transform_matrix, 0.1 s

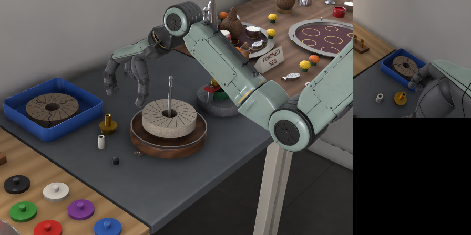R 350 -567 134, 13 3 -99, 39 -92 2, 68, tips 20 13 149, 30 98 150, 8 100 150, -14 49 80. Base. Camera 871 519 854, -44 -71 -55, -86 50 4
matrix: 0.913 0.387 0.128 0.350 0.386 -0.922 0.033 -0.567 0.131 0.019 -0.991 0.134; gripper: 0.068; thumb: 0.020 0.013 0.149; index: 0.030 0.098 0.150; middle: 0.008 0.100 0.150; ring: -0.014 0.049 0.080
base: 0.000 0.000 0.000

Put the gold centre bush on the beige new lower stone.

matrix: 0.933 0.355 0.058 0.371 0.355 -0.935 0.009 -0.598 0.057 0.012 -0.998 0.106; gripper: 0.049; thumb: 0.020 0.023 0.149; index: 0.030 0.087 0.150; middle: 0.008 0.089 0.150
